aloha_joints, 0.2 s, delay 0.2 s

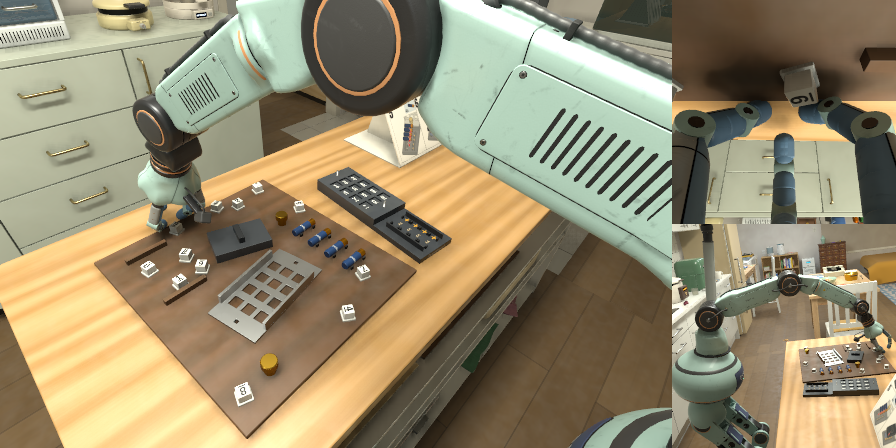R joints -8 61 53 -7 31 -50, 751 101 22, 44 2 -90, 41 89 22, 26, tips 0 -20 146, 18 12 146, -19 11 147. Torso joints 262. Base. Camera 148 299 467, 52 -57 -63, -72 -70 4
[-0.142, 1.064, 0.928, -0.117, 0.545, -0.873, 0.18, 0.000, -0.020, 0.146, 0.018, 0.012, 0.146, -0.019, 0.011, 0.147, 0.262, 0.000, 0.000, 0.000]

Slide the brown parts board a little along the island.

[-0.144, 1.009, 1.044, -0.114, 0.520, -0.871, 0.20, 0.000, -0.023, 0.147, 0.020, 0.010, 0.147, -0.019, 0.011, 0.147, 0.262, 0.000, 0.000, 0.000]
